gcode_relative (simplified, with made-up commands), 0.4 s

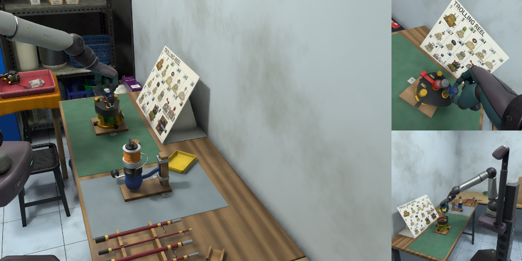R 380 393 173, 0 0 -100, 90 43 0, 8, tips 16 30 124, 17 63 125, 7 44 71, -10 40 63, -21 39 57. Base. Camera 639 -1053 794, 5 88 -48, 100 -5 3

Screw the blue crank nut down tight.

G91 G1 X0.0 Y0.2 Z0.0 A0.2 B-0.4 C-10.2 S0.0
M100 (middle) 0.0 0.1 -2.8
M100 (ring) 0.1 -0.1 -2.6
M100 (little) -0.3 0.1 -2.5
